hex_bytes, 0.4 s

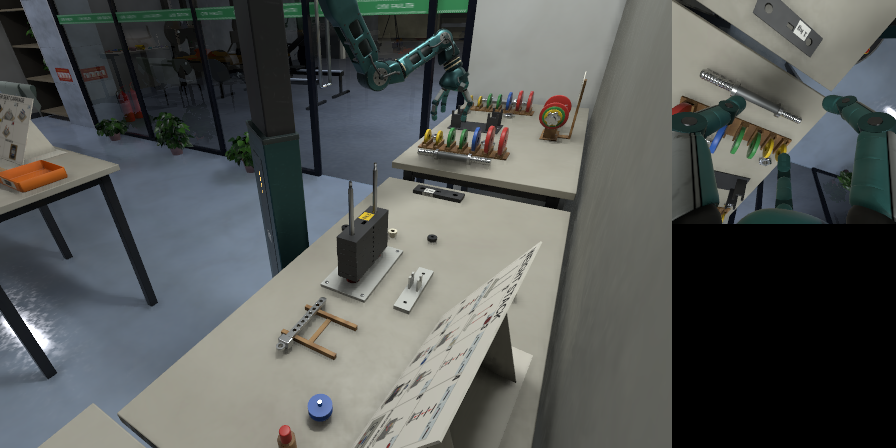R 388 368 1366, -8 99 8, -86 -11 49, 100, tips 0 -58 153, 51 29 153, -50 29 152. Base. Camera 636, -2 51 86, 100 4 0

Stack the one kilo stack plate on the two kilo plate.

B01727AC16E17A32CF52E800800800800800800800800800800800800
